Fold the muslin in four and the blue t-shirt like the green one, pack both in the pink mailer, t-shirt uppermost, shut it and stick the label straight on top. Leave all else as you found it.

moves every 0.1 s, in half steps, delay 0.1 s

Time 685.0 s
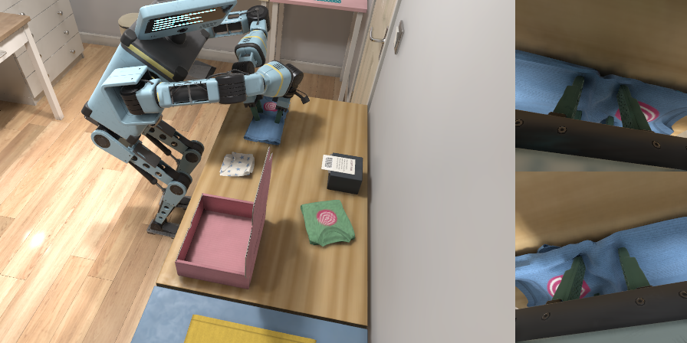C545 R529754588484598507477503403044e483683534 L510755591532595492523500597044e507686668

R500508498498500502497 L502508500500500502497
R500508498498500502500
R500510498500500500497 L502510502500500500497
hold
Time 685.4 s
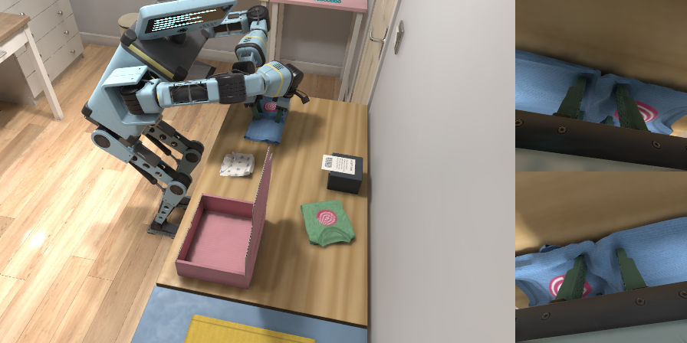C545 R529754588484598507477503403039e483683534 L510755591531595492523501597039e507686668

R500508498498500502497 L500508502502500500497
R500508498498500502500
R500508498500500500497 L502510502500500502497
hold
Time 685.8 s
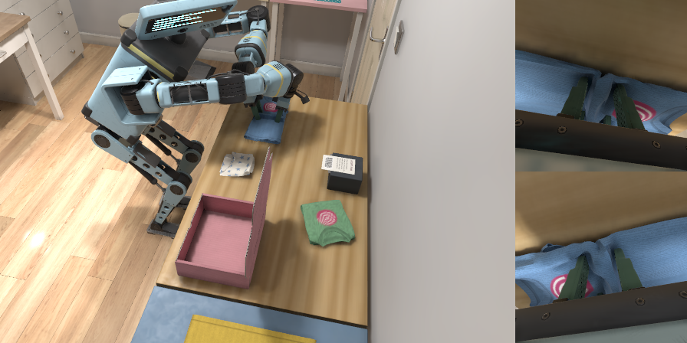C545 R529754588484598507477503403034e483683534 L510755591532594492523500597033e507685668

R500508498498500502497 L500508502502498502497
hold
R500510498498500500497 L502510500500500500497
R500510498500500500500
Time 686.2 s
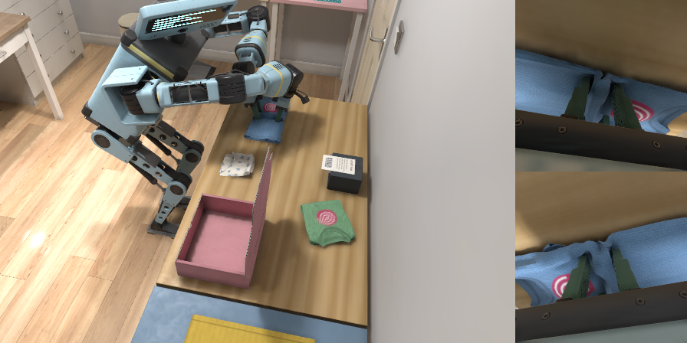C545 R529754588484598507477503403028e483683534 L510755591531595493522500597028e507685668

R500508498500500502497 L500508502500500500497
L500510502502500502500
R500508500498500500497 L502510502502500502497
hold
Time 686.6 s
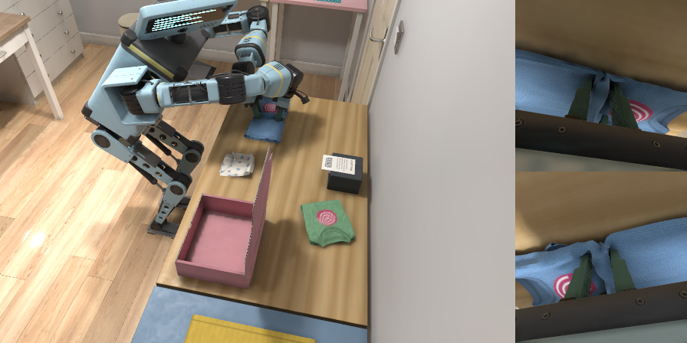C545 R529754588484598507477503403023e483683533 L510755591531595493523500597023e507686668

R500510498498500502497 L500508502500500500497
hold
R500508498500500500497 L502510502500500502497
R500508498500500500500
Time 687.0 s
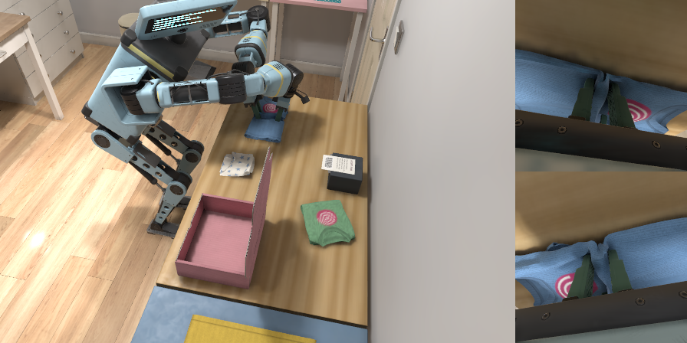C545 R529754588484598507477503403019e483683534 L510755591532595492523500597018e507686668

R500508498498500502497 L500508502502500502497
L502510502502500500500
R500510498500500500497 L502510500500500500497
R500510498500500500500
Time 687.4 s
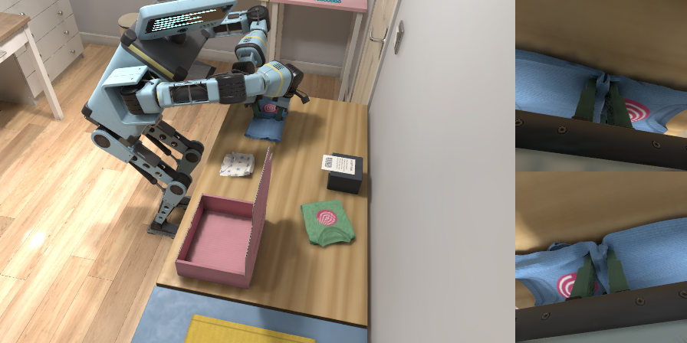C545 R529754588484598507478503403015e483683534 L510755591532595493523500597013e507686668

R500508498498500502497 L500508502500500502497
hold
L500508502502500500497
R500508498500500500500
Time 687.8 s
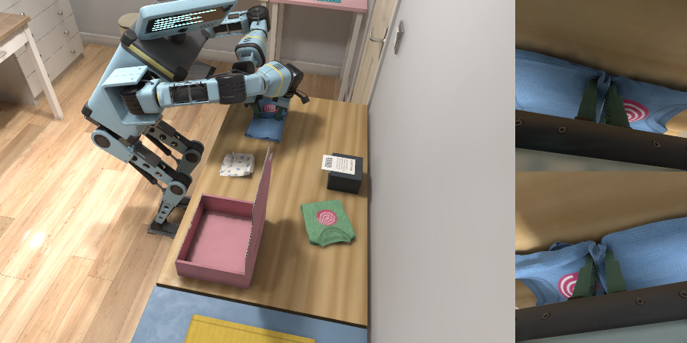C545 R529753588483598507477503403013e483683534 L510755591531595492523501597009e508686668

hold
R500508498498500500497
L502508502500500502497
R500506498500500502497 L502506502500500502507
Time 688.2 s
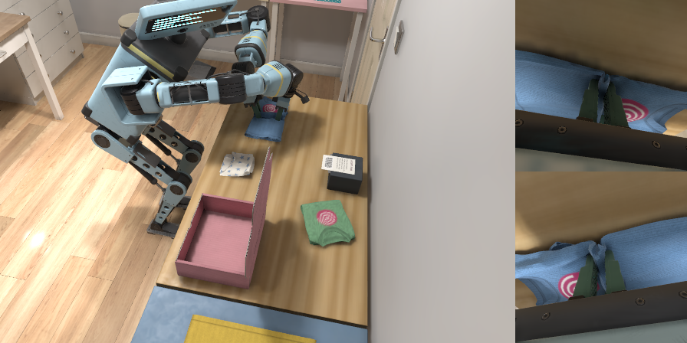C545 R529753588484598506478503403012e483683534 L510755591532595493523500597007e507686668

R500502498 L500502502500500502507
R500496498 L500494502
R498480500498500500500 L501480504
R497464505498500500497 L497464507
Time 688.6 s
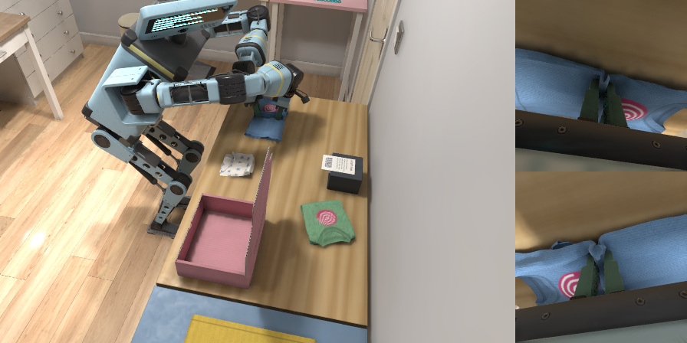C545 R529753588483598507477503403010e483683533 L510754591531595493523500597008e507685669

R494448513502500500500 L494448513502500498500
R492438522504500499500 L491438520504500497500
R489430532508500497500 L487432533508500499500
R487426543510500498500 L485426543512500498500
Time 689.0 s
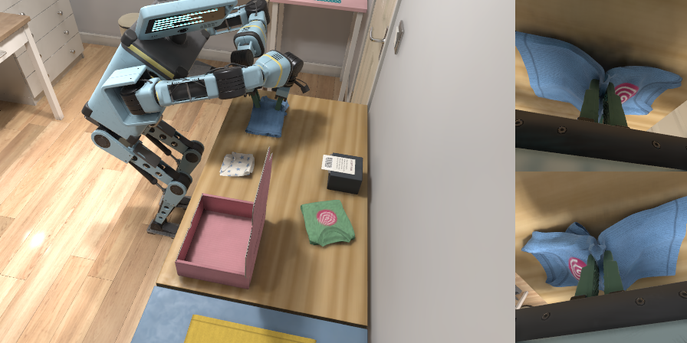C545 R527741592484598508478505403008e481677534 L508742595532595494523498597008e506679672

R489424555514500498500 L487426555516500497500
R489428567518500497500 L489430565518498497500e476448537
R490436575519500495500 L490436573520498497500
R495442576519500495500 L493442576522500496500
